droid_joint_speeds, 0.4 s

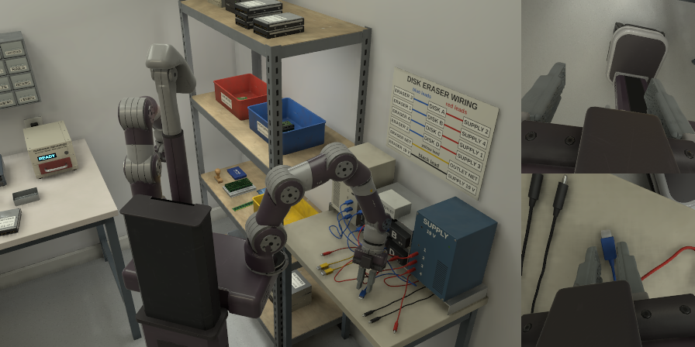R joints 57 22 38 96 -22 41 154, 179 -474 32, -33 7 -94, 22 98 -1, 22. L joints 15 2 -5 129 0 54 -15, 322 257 241, 0 0 -100, 0 -100 0, 94. Torso joints 654. Base. Camera -995 -553 1138, 81 29 -51, 31 -95 -4

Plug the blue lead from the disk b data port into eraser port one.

[0.01, 0.05, 0.06, -0.02, -0.04, -0.10, 0.03, 0.77, 0.00, 0.00, 0.00, 0.00, 0.00, 0.00, 0.00, 0.00, 0.000, 0.000, 0.000, 0.000]
